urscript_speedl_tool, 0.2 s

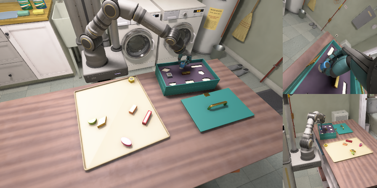R 262 529 697, 0 100 0, 98 0 20, 20, tips 13 22 104, 20 56 106, 6 55 105. Base. Camera 1478, 1 76 65, 100 -2 0

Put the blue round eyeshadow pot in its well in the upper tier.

speedl(in_tool([-0.003, -0.004, 0.004, -0.01, 0.13, -0.13]), a=5)
rq_move(238)
set_thumb([0.000, 0.000, 0.000])
set_index([0.000, 0.000, 0.000])
set_middle([0.000, 0.000, 0.000])
set_base([0.000, 0.000, 0.00])
